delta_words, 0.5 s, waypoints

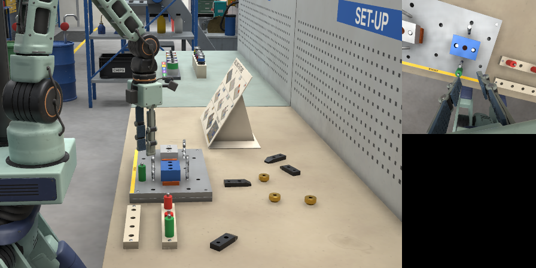R -149 482 1468, 0 100 -1, 57 -1 -82, 42. Base. Camera 630, 0 29 96, 100 -1 0

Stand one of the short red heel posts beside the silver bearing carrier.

R right 68 down 46 near 135 cw 1 B500500500
